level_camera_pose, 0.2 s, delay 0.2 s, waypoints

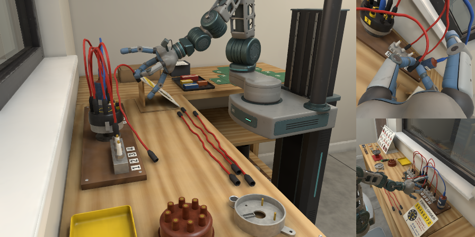R -153 247 1105, -87 44 -21, -25 -4 97, 9, tips 0 -14 156, 98 0 156, 0 14 157, -98 0 155. Base. Camera 1283, -1 36 93, 100 2 0
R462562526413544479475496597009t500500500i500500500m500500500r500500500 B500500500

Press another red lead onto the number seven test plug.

R444567524412543479475497597000t500513493m500481489 B500500501
